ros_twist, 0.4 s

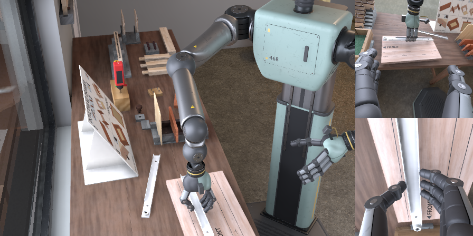R 607 -74 63, -4 3 -100, -76 65 5, 24, tips 0 -23 145, 23 19 146, 0 19 146, -23 19 146. L 419 187 250, 46 -75 -48, -81 -57 12, 126, tips 0 76 145, 23 -74 147, 0 -74 147, -23 -74 147. Base. Camera 1622 575 1204, -68 -49 -55, -57 82 -2

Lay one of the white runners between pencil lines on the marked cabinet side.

right_twist: {linear: {x: 0.003, y: -0.007, z: -0.007}, angular: {x: 0.00, y: 0.00, z: -0.01}}
right_gripper: {position: 0.009}
right_thumb: {thumb_x: 0.000, thumb_y: 0.000, thumb_z: 0.000}
right_index: {index_x: 0.000, index_y: 0.000, index_z: 0.000}
right_middle: {middle_x: 0.000, middle_y: 0.000, middle_z: 0.000}
right_ring: {ring_x: 0.000, ring_y: 0.000, ring_z: 0.000}
left_twist: {linear: {x: 0.000, y: 0.000, z: 0.000}, angular: {x: 0.00, y: 0.00, z: 0.00}}
left_gripper: {position: 0.126}
left_thumb: {thumb_x: 0.000, thumb_y: 0.000, thumb_z: 0.000}
left_index: {index_x: 0.000, index_y: 0.000, index_z: 0.000}
left_middle: {middle_x: 0.000, middle_y: 0.000, middle_z: 0.000}
left_ring: {ring_x: 0.000, ring_y: 0.000, ring_z: 0.000}
cmd_vel: {linear: {x: 0.000, y: 0.000}, angular: {z: 0.000}}
